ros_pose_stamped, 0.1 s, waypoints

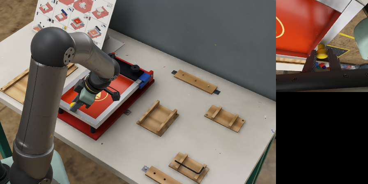R 238 295 102, -51 27 -81, -47 -88 0, 26. Base. Camera 78 -660 1121, 27 65 -71, 92 -39 0
pose: {position: {x: 0.2377, y: 0.2945, z: 0.1023}, orientation: {x: -0.924, y: 0.231, z: 0.297, w: 0.074}}
gripper: {position: 0.0258}
base: {forward: 0.0000, left: 0.0000, turn_left: 0.000}

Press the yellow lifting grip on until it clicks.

pose: {position: {x: 0.2378, y: 0.2951, z: 0.0884}, orientation: {x: -0.924, y: 0.234, z: 0.292, w: 0.072}}
gripper: {position: 0.0003}
base: {forward: -0.0003, left: 0.0004, turn_left: 0.000}
